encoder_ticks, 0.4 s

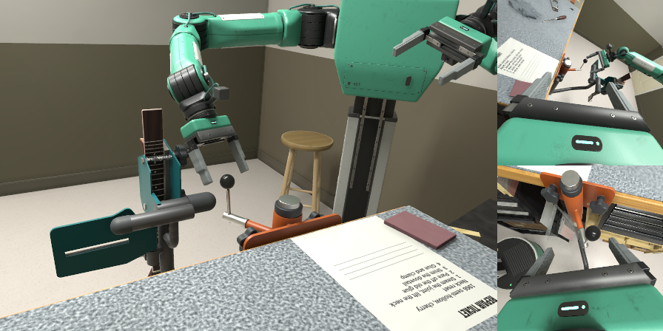R joints 83 57 -97 84 -65 49 -57, 693 -318 992, 28 54 -80, 93 -36 8, 110. L joints 61 38 -46 127 59 -65 -133, 557 36 1236, 55 -70 -46, -62 -71 33, 110. Torso joints 718. Camera 1388 -83 1309, -89 -24 -38, -28 96 6
2988,2698,949,2999,1312,2600,1401,110,2745,2481,1522,3497,2716,1303,535,110,718

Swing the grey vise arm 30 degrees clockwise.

3051,2710,873,3059,1161,2653,1400,110,2744,2482,1522,3498,2716,1303,535,110,718
